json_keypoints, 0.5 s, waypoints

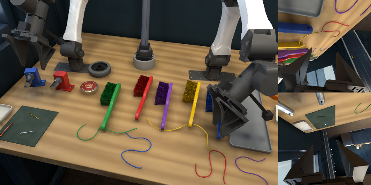R 301 -343 1024, 71 -14 -69, 20 98 1, 75. L 440 261 941, 34 -61 -72, 92 7 38, 75. Camera 930 80 1474, -76 -9 -65, -11 99 0
{"right": {"points": [216.1, -326.6, 1107.4, 291.5, -389.5, 1023.6, 310.3, -296.4, 1024.5]}, "left": {"points": [399.1, 334.5, 1027.1, 483.6, 264.7, 959.0, 396.0, 257.9, 923.4]}}

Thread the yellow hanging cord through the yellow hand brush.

{"right": {"points": [216.4, -327.0, 1107.6, 291.6, -389.5, 1023.4, 310.1, -296.4, 1024.3]}, "left": {"points": [381.0, 342.3, 1084.1, 476.8, 288.8, 1016.1, 391.8, 260.6, 984.8]}}
